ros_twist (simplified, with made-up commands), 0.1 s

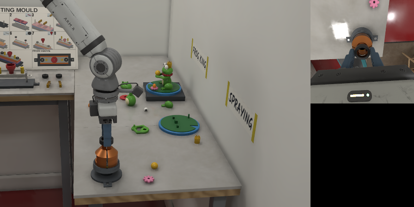R 488 -315 122, 0 -1 -100, -17 -98 0, 39. Camera 186 -1394 732, 35 84 -41, 93 -36 4

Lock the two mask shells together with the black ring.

twist: {linear: {x: -0.001, y: -0.001, z: -0.024}, angular: {x: 0.00, y: 0.00, z: 0.00}}
gripper: {position: 0.029}
